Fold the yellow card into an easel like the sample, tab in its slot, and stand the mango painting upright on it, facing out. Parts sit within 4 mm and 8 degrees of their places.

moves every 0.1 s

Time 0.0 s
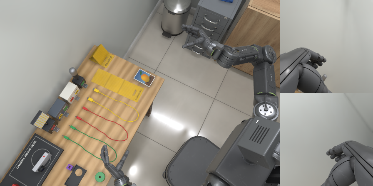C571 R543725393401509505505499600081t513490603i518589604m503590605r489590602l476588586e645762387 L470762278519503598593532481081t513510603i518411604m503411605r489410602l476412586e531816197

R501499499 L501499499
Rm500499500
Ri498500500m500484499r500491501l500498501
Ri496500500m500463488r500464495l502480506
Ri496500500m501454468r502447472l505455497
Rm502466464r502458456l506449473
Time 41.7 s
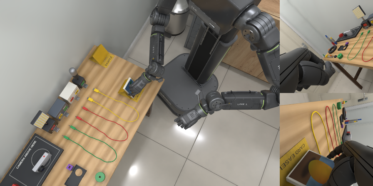C571 R485822370447581524456498410050t512496605i512579605m505538552r492535547l482535542e522774455 L540778310468593481580537548000t529446586i517465553m504466554r492469550l481469546e648741334

R499500502499500498500t501500500i500499500m500499501r500499501l500499501
Rt500499500i500501500
R500499501t500499500i500501500
R501498500t500498500i500502500
R503497500t500498500i500502500
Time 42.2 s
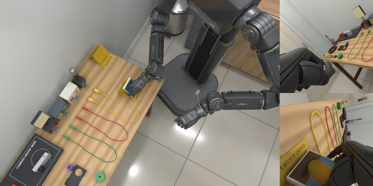C571 R485822370449582524456498410053t512493604i512582605m505537553r492534548l481534543e522774455 L540778310468593481580537548000t529446586i517465553m504466554r492469550l481469546e648741334

R506494498t501497499i501507499m500500503r500500502l501500501
R510491497m500500505r500501504l501499504
R517484493499500499500t501498499i501504499m500499506r500500504
R524476489t500498500m500500505
R529469486498500497500m500500504r500500502l500500501
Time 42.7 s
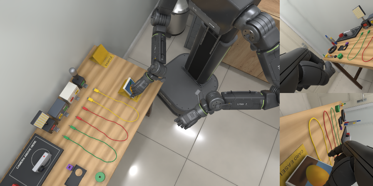C571 R489818367449583523456498410060t513490603i513589604m505536560r492534552l482533547e524774454 L540778310468593481580537548000t529446586i517465553m504466554r492469550l481469546e648741334

R531464485498500496500l500500501e508499487
R530463486497500494500r500500502l500500501
R527464488497500494500l500500501
R521470491497500494500l500500501
R515478494498500495500r500500501l500500501
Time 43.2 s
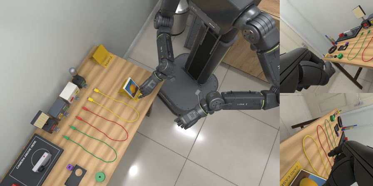C571 R501804361455587520456498410061t513490603i513589604m505537562r492534554l482533549e528774449 L540778310468593481580537548000t529446586i517465553m504466554r492469550l481469546e648742333

R509487497l500500501
hold
hold
hold
hold
Lt500501500i500502503
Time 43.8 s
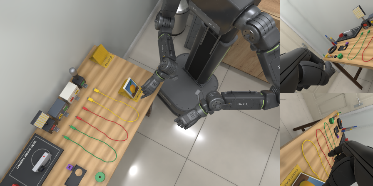C571 R503801360457588519456498410061t513490603i513589604m505537562r492534555l482533549e529774447 L540778310468593481580537548000t529446586i517465553m504466554r492469550l481469546e648742333

Lt499511510i500505521m500502510r500501504
Lt495533519i501490544m500492534r500501523l502504511
Lt488548518i502457548m499465548r499482546l500495534
Lt490547507i503446530m499446537r498452546l496466543
Lt489534498i500457505m499454516r498442527l494441526
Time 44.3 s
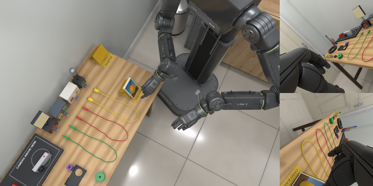C571 R503801360457588519456498410061t513490603i513589604m505537562r492534555l482533549e529774447 L540778310468593481580537548060t519497606i519423607m504426606r490439602l481451589e648742333

Lt492519496r499464507l496454506
Li499493498m500491500r500485498
Lm500496500r500493498l500492496
Ll500495497
Ll499494497
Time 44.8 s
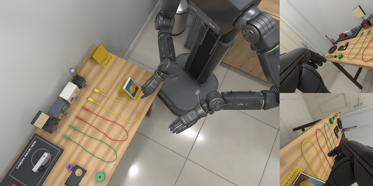C571 R503801360457588519456498410061t513490603i513589604m505537562r492534555l482533549e529774447 L540778310468593481580537548081t512511603i518411604m503410606r490411602l477414587e648742333

hold
hold
hold
hold
hold
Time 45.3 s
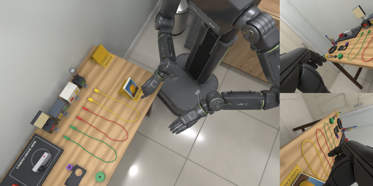C571 R503801360457588519456498410061t513490603i513589604m505537562r492534555l482533549e529774447 L540778310468593481580537548081t512511603i518411604m503410606r490410602l476412586e648742333

hold
hold
hold
hold
hold
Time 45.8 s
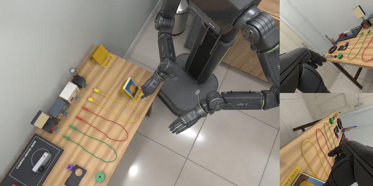C571 R503801360457588519456498410061t513490603i513589604m505537562r492534555l482533549e529774447 L540778310468593481580537548081t512511603i518411604m503410606r490410602l476412586e648742333

done
